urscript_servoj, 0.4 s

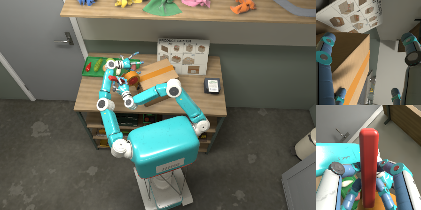R joints 150 11 -101 88 -131 77 28, 480 166 348, 98 17 5, 17 -99 0, 27, tips 0 -20 123, 20 0 123, 0 21 122, -21 0 122. L joints 97 27 -44 38 -47 68 -14, 631 -23 287, 3 -97 -24, 73 -14 67, 126, tips 0 73 123, 73 0 123, 0 -69 122, -72 0 123. Torso joints 322. Base. Camera -584 243 1642, 51 -17 -84, -32 -95 0
servoj([2.6254, 0.1967, -1.7659, 1.5408, -2.2886, 1.3477, 0.4898]) # right
rq_move(200) # right
set_thumb([0.000, -0.020, 0.123]) # right
set_index([0.020, 0.000, 0.123]) # right
set_middle([0.000, 0.021, 0.122]) # right
set_ring([-0.021, 0.000, 0.122]) # right
servoj([1.6893, 0.4650, -0.7743, 0.6641, -0.8126, 1.1925, -0.2431]) # left
rq_move(0) # left
set_thumb([0.000, 0.073, 0.123]) # left
set_index([0.073, 0.000, 0.123]) # left
set_middle([0.000, -0.069, 0.122]) # left
set_ring([-0.072, 0.000, 0.123]) # left
set_torso([0.322])
set_base([0.000, 0.000, 0.0000])

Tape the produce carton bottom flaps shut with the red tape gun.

servoj([2.6124, 0.3072, -1.7202, 1.5431, -2.2607, 1.3804, 0.5787]) # right
rq_move(230) # right
set_thumb([-0.001, 0.006, 0.106]) # right
set_index([-0.018, 0.004, 0.094]) # right
set_middle([-0.002, -0.021, 0.084]) # right
set_ring([0.020, 0.003, 0.083]) # right
servoj([1.6816, 0.4655, -0.7776, 0.6644, -0.8218, 1.1969, -0.2660]) # left
set_middle([0.000, -0.093, 0.111]) # left
